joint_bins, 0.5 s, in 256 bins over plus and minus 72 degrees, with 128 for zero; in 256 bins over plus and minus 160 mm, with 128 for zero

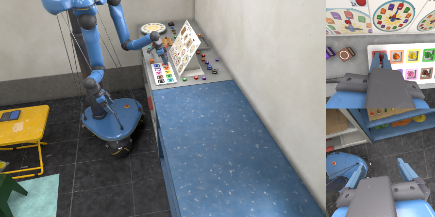R joints 73 -7 120 28 -112 -84, 259 -464 773, 40 16 -90, 38 -93 0, 94. L joints -20 6 116 -10 -105 28, 493 101 820, 32 6 -94, 20 -98 1, 11. Torso joints 586. Base. Camera 972 -1713 1884, -21 74 -63, 97 24 -4

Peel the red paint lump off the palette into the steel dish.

128 128 128 128 128 128 255 147 123 152 133 122 110 1 128 128 128 128
